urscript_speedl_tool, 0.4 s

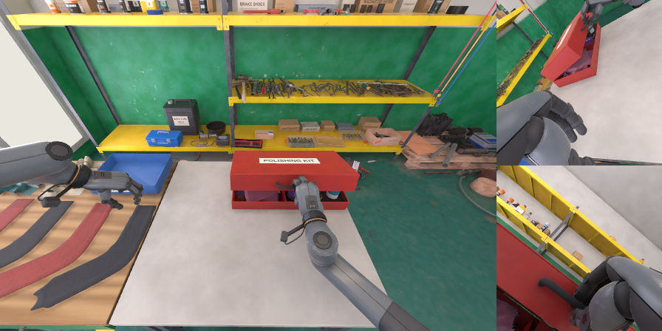R 168 494 429, 0 59 81, -1 -81 59, 0, tips 16 42 122, 24 57 124, 6 56 124, -14 43 56. L -384 483 359, 0 100 0, -84 0 -54, 30, tips 17 -23 124, 26 -70 124, 6 -70 124, -13 -40 67. Base. Head 0 42. Camera 1460, 0 67 74, 100 0 0

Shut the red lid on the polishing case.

speedl(in_tool([-0.002, -0.075, 0.025, -0.13, -0.01, -0.01]), a=5) # right
rq_move(255) # right
set_thumb([0.000, 0.000, 0.000]) # right
set_index([0.000, 0.000, 0.000]) # right
set_middle([0.000, 0.000, 0.000]) # right
set_ring([0.000, 0.000, 0.000]) # right
speedl(in_tool([0.000, 0.000, 0.000, 0.00, 0.00, 0.00]), a=5) # left
rq_move(176) # left
set_thumb([0.000, 0.000, 0.000]) # left
set_index([0.000, 0.000, 0.000]) # left
set_middle([0.000, 0.000, 0.000]) # left
set_ring([0.000, 0.000, 0.000]) # left
set_base([0.000, 0.000, 0.000])
set_head([0.00, 0.00])
